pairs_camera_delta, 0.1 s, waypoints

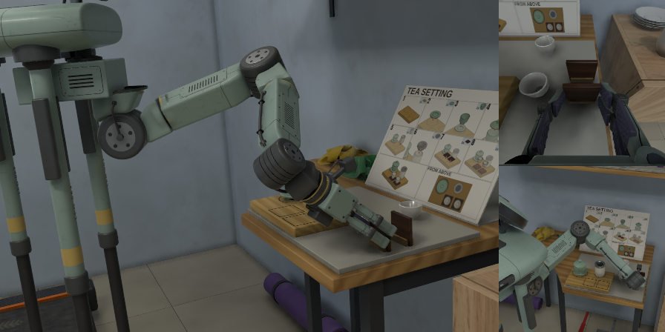R 238 121 1050, 76 51 41, 37 18 -91, 57. Base. Camera 426, -9 -97 -22

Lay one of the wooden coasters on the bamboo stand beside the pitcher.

position x=-1 y=+0 z=+0 rotation rx=-0.2 ry=-0.2 rz=-0.6 grip=-6 | base forward=+0 left=+0 turn_left=+0.0
